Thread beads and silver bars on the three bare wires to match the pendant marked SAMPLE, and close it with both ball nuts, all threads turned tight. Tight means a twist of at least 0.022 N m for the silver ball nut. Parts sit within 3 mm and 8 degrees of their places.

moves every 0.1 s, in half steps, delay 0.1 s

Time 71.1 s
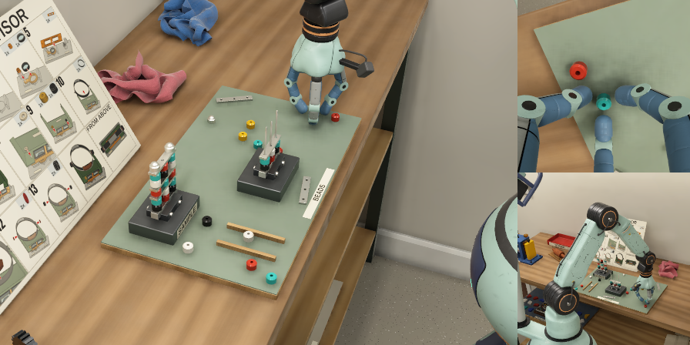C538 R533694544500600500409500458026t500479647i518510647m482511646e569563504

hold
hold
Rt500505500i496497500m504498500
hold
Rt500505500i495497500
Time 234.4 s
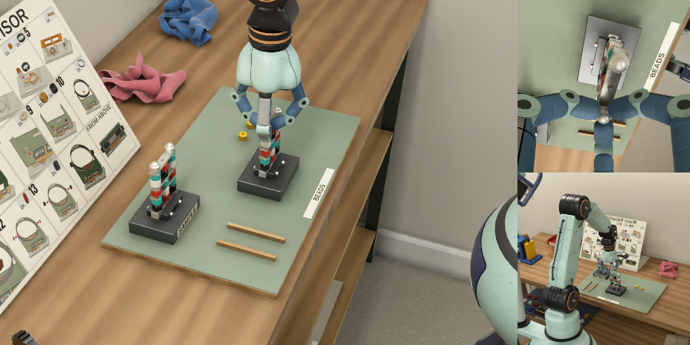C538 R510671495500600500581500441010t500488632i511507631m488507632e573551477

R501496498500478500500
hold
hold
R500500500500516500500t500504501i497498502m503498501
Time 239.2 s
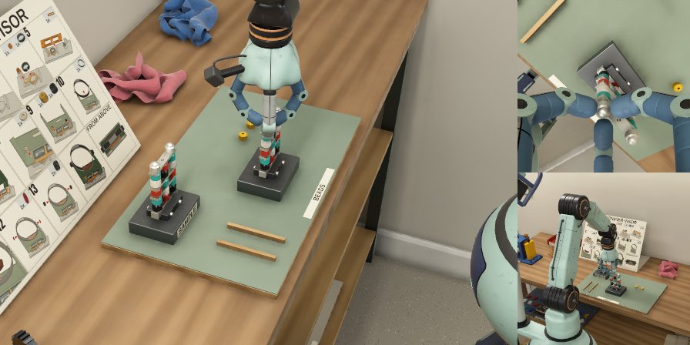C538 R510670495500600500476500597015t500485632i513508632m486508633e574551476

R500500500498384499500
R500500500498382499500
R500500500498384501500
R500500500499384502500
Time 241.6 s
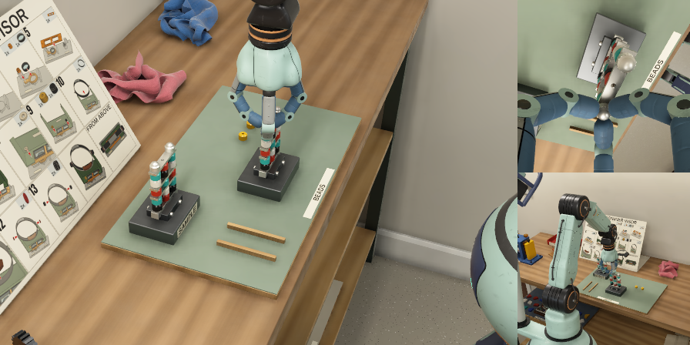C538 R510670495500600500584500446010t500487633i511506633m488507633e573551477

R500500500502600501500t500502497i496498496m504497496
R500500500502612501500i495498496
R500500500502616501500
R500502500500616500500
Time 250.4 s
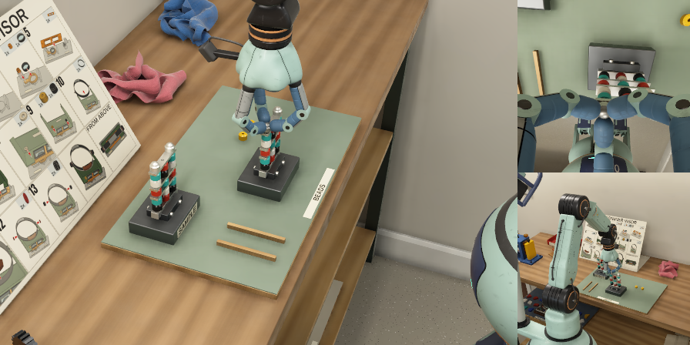C538 R510670495500600500579500562008t500488632i511506632m489506632e574551477

R500502500502610499500
R500502500500568500500
R500502500500524500500
hold
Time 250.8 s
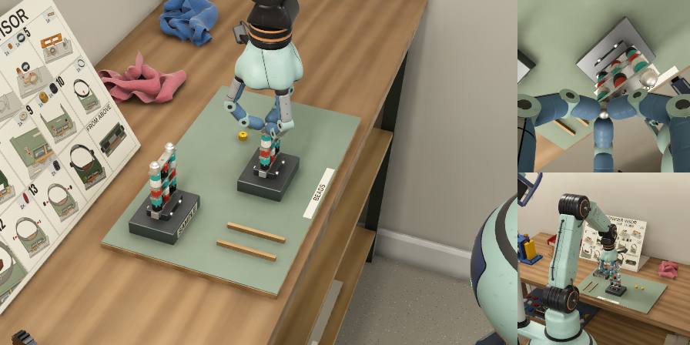C538 R510670495500600500600500494008t500488632i511506632m489506632e574551477

hold
R500498500500490500500t500502499i497499499m503499499
R500496500500476500500t500501500i499499500m501499500
R500498500500440500500t500499500i501500500m499501500
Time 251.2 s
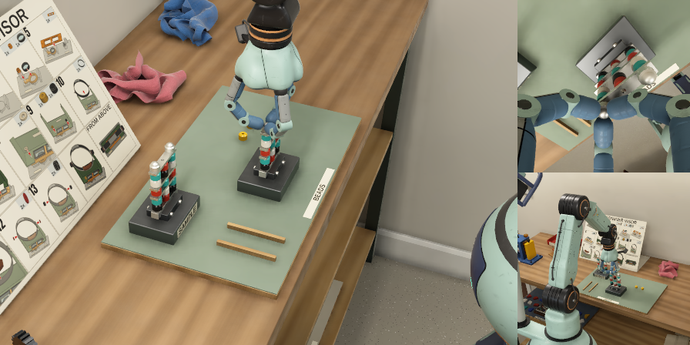C538 R510670495500600500600500497008t500488632i511506632m489506632e574551476

R500500500498402499500t500497500i503501500m498501500
R500500500498384499500
R499500502499382502500
R500500500499382502500i501501500m499501500
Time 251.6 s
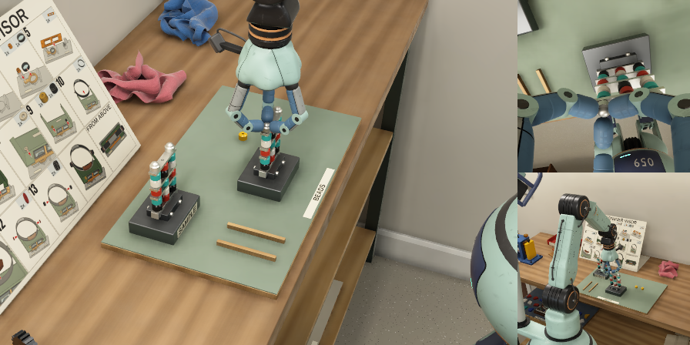C538 R510670495501600500583499555012t500485632i513507632m488507632e574551476

R500500500498384499500t500499500m499501500
R500500500498384499500
R500500500498382499500
R500500500500382500500
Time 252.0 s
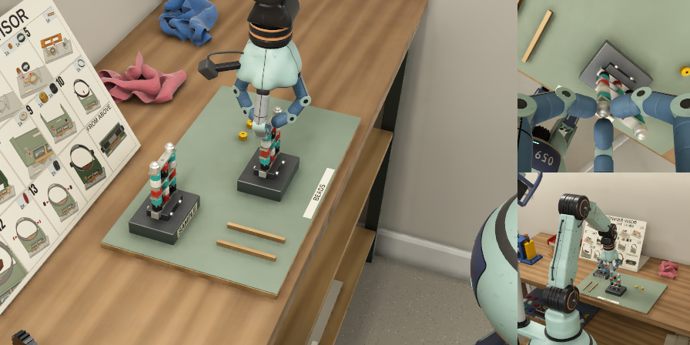C538 R510670495500600500499500600015t500484632i513507632m487508632e574551476

R500500500500382500500
R500500500498382499500
R500500500498382499500
R500500500498382499500
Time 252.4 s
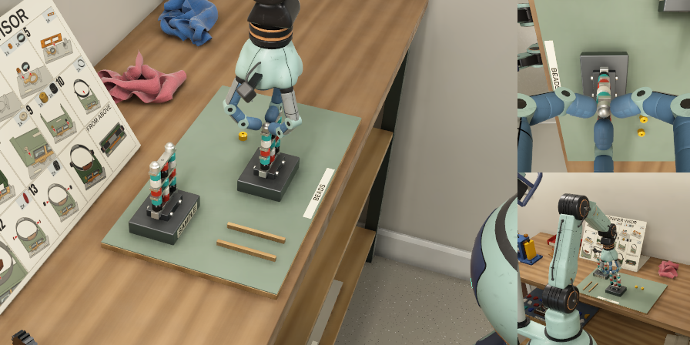C538 R510670495500600500428500570015t500484632i513508632m487508632e574551476

R500500500498382499500
R500500500500384500500
R500500500500382500500
R500500500498384499500
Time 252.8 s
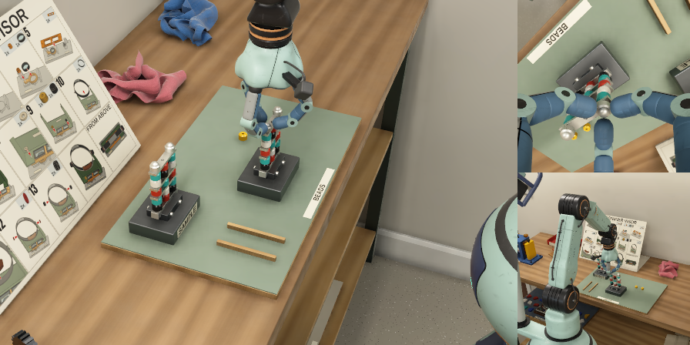C538 R510670495500600500401500488015t500484632i513508632m487508632e574551476

R500500500498382499500
R500500500498384499500
R500500500500382500500
R500500500499384502500
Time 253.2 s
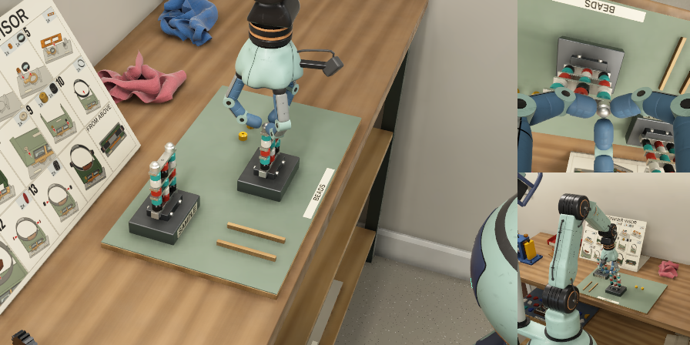C538 R510670495500600500457500410015t500484632i513508632m487508632e574551476

R500500500498384501500
R500500500498382499500
R500500500500382500500
R500502500500382500500
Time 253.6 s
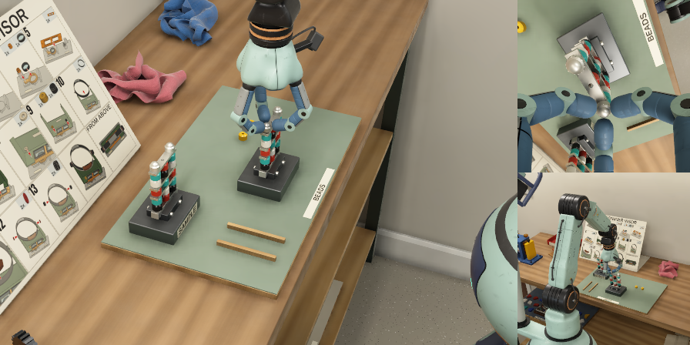C538 R510670495500600500533500406015t500484632i513508632m487508632e574551477

R500504500500390500500
R500504500500430500500
hold
hold
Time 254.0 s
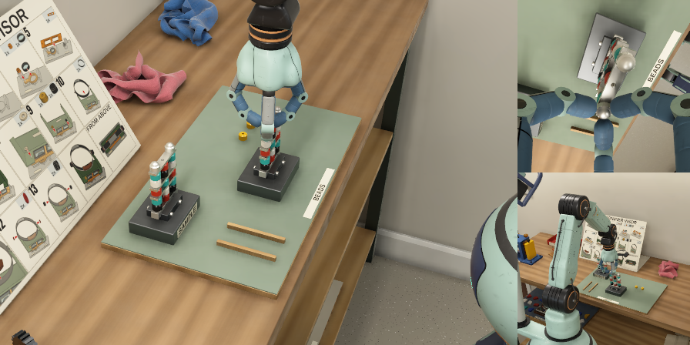C538 R510670495500600500588500452015t500484632i513508632m487508632e574551476

hold
R500498500500516500500t500505500i496498500m504498500
R500500500500536500500
R500500500500568500500m504498500
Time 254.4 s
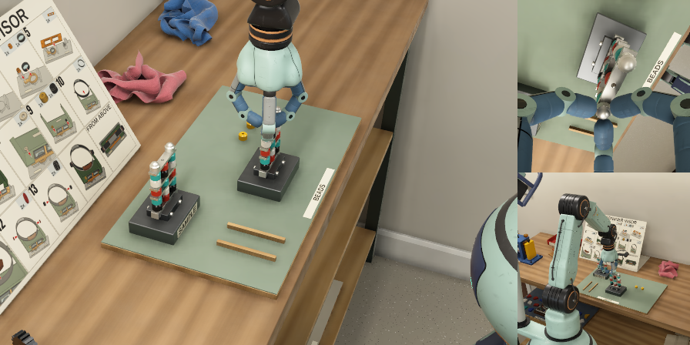C538 R510670495500600500586500449013t500485632i513507632m487507632e574551476

R500500500500600500500t500499500i499500500m501499500
R500502500500614500500t500502498i497498497m503498497
R500502500502616501500t500503498i496498497m504497496
R500502500502616499500
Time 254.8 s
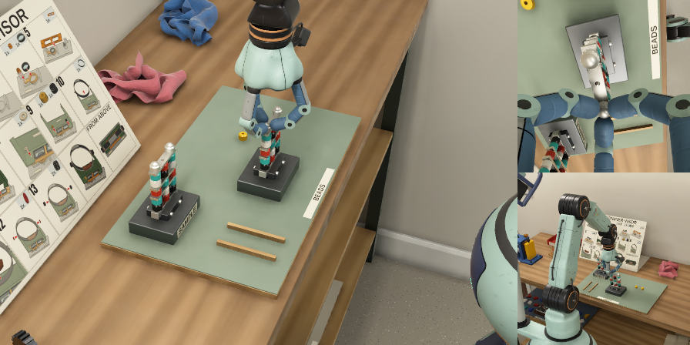C538 R510670495500600500525500403009t500487632i511506632m489506632e574551476

R500500500500614500500
R502500501500616500500m504498498
R502502501500616500500
R500502500500616500500
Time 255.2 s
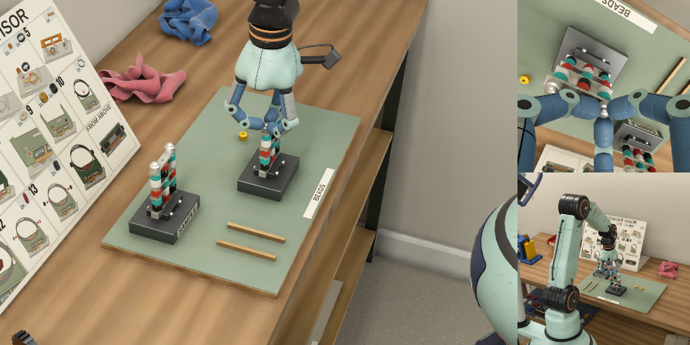C538 R510670495500600500442500419008t500488632i510506632m489506632e574551477

R500502500501618498500
R500502500502616499500
R500502500502614501500
R500502500502616501500
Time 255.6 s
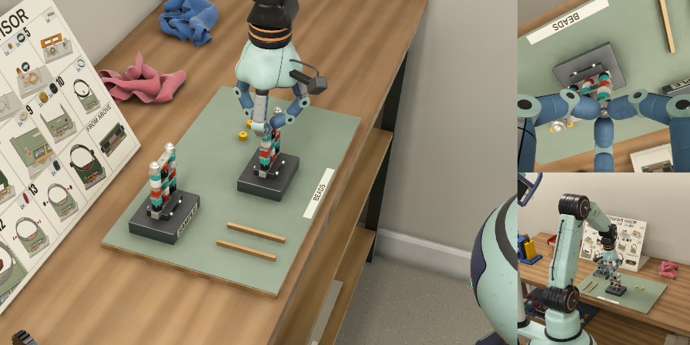C538 R510670495500600500400500493008t500488632i511506632m490506632e574551476

R500502500500616500500
R500502500500616500500
R500502500502616501500
R500502500502616501500
